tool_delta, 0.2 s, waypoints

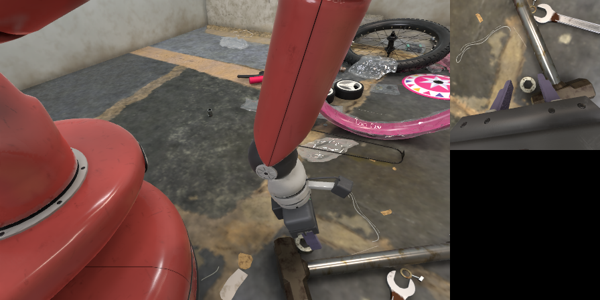R 141 463 288, 39 92 -3, -9 0 -100, 52. Camera 523, -5 63 77, 100 8 0

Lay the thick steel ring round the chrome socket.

R489501523500500500499
